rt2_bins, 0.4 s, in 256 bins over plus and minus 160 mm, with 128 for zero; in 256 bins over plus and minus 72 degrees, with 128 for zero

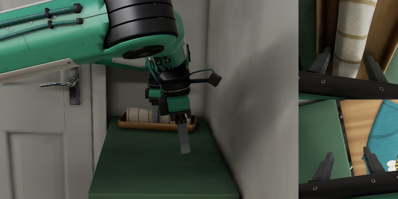R 644 -109 1005, 16 -6 -99, -34 -94 0, 60. L 795 483 887, 0 1 -100, -48 -88 -1, 66. Base. Camera 265 -937 1332, 32 92 -24, 94 -33 1

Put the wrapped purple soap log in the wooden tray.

0 128 128 128 128 128 128 116 121 121 180 128 128 128 101 128 128 128
